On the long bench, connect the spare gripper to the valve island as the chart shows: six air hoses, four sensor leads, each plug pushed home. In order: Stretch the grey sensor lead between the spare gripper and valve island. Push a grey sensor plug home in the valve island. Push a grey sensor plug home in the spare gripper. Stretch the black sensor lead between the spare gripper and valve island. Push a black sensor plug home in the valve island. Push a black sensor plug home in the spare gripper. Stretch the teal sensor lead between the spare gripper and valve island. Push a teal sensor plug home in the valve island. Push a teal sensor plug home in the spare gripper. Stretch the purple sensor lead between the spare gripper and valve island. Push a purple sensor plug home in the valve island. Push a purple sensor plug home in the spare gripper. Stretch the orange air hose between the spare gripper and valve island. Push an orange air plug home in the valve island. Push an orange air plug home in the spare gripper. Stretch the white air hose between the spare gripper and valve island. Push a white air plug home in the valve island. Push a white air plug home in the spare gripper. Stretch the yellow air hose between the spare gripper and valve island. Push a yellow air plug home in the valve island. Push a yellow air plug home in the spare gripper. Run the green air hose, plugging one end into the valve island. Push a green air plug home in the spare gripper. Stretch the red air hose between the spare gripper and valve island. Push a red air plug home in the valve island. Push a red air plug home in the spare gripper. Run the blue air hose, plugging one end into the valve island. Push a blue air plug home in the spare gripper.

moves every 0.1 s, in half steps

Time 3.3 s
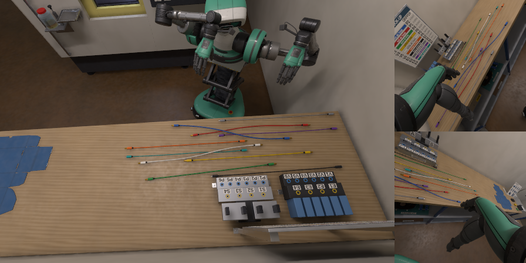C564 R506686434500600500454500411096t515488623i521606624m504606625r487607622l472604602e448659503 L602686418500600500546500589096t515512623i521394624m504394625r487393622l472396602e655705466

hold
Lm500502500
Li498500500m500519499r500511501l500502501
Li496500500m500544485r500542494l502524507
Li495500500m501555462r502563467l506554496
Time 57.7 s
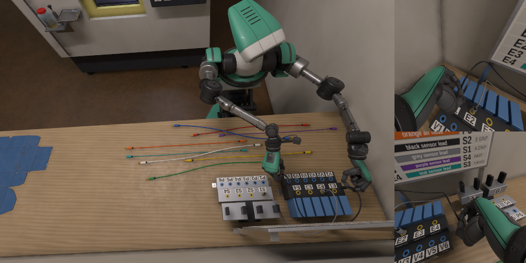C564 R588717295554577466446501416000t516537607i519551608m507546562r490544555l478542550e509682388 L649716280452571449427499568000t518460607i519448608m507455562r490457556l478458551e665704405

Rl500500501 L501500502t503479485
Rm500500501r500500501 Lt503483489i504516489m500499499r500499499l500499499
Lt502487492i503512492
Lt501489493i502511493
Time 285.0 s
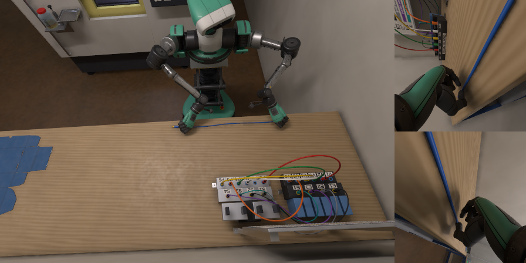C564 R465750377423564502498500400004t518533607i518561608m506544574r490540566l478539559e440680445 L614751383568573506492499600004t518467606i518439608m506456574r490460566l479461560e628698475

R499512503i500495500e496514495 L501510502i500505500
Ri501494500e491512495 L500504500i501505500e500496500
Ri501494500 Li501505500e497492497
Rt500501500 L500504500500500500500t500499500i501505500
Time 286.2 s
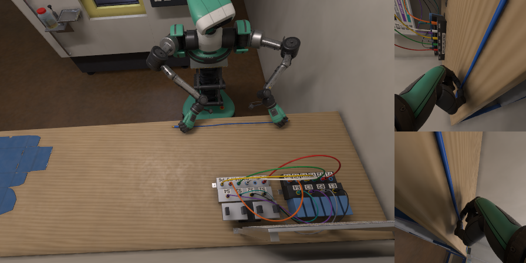C564 R465751378423564501499500400000t518538606i519553608m506544571r490540563l479539557e439682444 L614752383568573505492500600000t518462606i519447608m507456572r490460564l479461557e627697475

R506482499501500482500m500500497l500500498 L494486501500500515500m500500497r500500497l501500497
R513462499500500463500m500500497r500500497l500500498 L487466501498500531500m500500497r500500497l500500498
R515446500497500453500t502520487i504481486m500500497r500500497l500500498 L483448501497502543500t503480486i505520485m500500497r500500497l500500498
R517444504498500449500t501517490i503484489m500500497l500501498 L479444502495502545500t502484490i504516489m500500497r500500497l500500498
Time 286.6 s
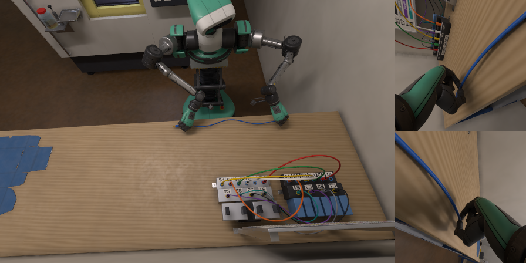C564 R468746377438579501499500400000t519538606i519553608m506544567r491540560l479539554e431679448 L612747383553584504493499600000t518461606i519447608m507456568r490460560l479461554e630697479

R519446505500500448500t501512493i503488492m500500497r500501497l500501498 L477446503495500545500t501488493i503512493m500500497l500499498
R524450505500500450500t500511494i502489493m500500497l500501498 L475448502495500545500t500490494i502511494m500500497r500499497l500499498
R530452509500500450500 L469450504495500545500t501489494m500500497
R534452514500500450500m500501498r499501499l500501499 L466450508495500545500l500499499
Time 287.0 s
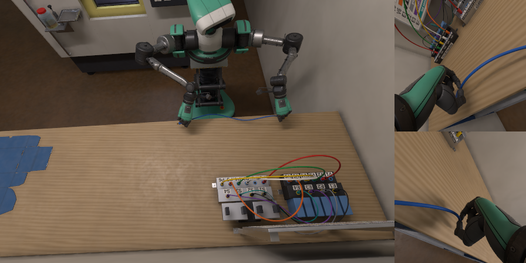C564 R474736379470595500499500400000t519537607i519553608m506544564r491541557l479541552e420679454 L605737384524597502493500600000t518462607i520447609m507456564r491459557l479460552e632696484

R537452515500500450500 L463450509497500545500i502511493m500499498r499499499l500499499
R537454515499500451500r499501499 L462452508497500545500r499498499
R540456511499500451500r500502499 L464454507497500545500
R545458509500502454500 L467456505496500541500
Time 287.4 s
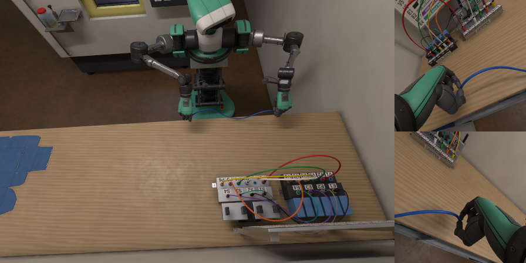C564 R483727382504600500499500400000t519537607i519553608m506545563r490542556l478541551e412681458 L596727385493600500493500600000t518462607i519447609m507455563r490458556l478459551e634696487

R554460505501502461500 L472458501496498536500r500499500
R566464502498504466500e503504497 L477462497498496531500e499492503
R579468497499504472500e528488484 L481466491499496524500
R587470491500506480500 L486468487499494518500
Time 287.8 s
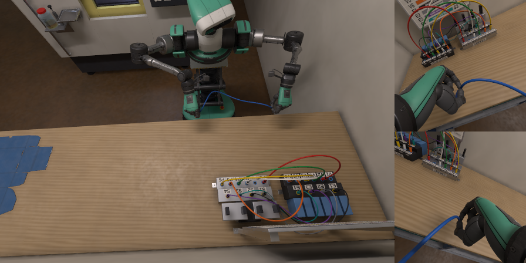C564 R497719382528596499497500400000t519537607i519553608m506545563r490543556l478541551e414681457 L590719385471596498491500600000t518462607i519447609m507455563r490457556l478459551e634695487

R599468486499508487500 L491472484497494514500
R607474485498508490500 L497476482498492510500
R612476483499508492500t500512493 L498476479499492507500
R606478483499508494500 L498476479500490504500
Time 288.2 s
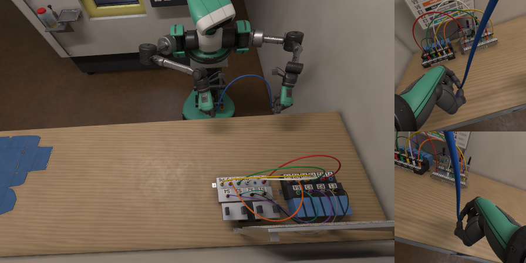C564 R518714379536593497492500400000t519537607i519553608m506545562r490543556l478541551e430677449 L589714381464593495486500599000t518462607i519447609m507455563r490457556l478459551e632694485

R571484489498506496500t501514491i503486491 L496484486499494503500
Rt501517490i503485489
Rt502519488i504483488
R496498502t501515491i503486491
